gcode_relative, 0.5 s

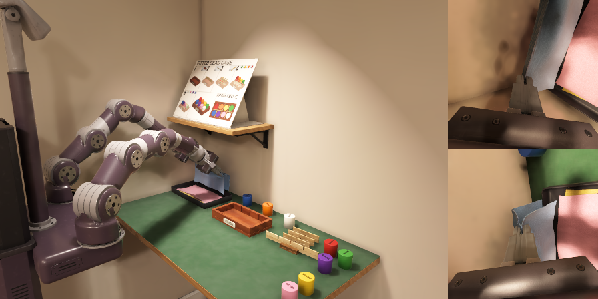R 713 70 130, 74 1 -68, -68 0 -74, 3. L 711 248 150, 76 0 -65, -65 0 -76, 2. Base. Camera -219 -1086 613, 62 75 -24, 77 -64 0

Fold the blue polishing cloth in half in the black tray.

T1 G91 G1 X0.0 Y0.0 Z0.0 A0.0 B0.0 C0.0 S0.0
T2 G91 G1 X-0.4 Y0.0 Z-3.4 A0.0 B0.0 C0.0 S0.0
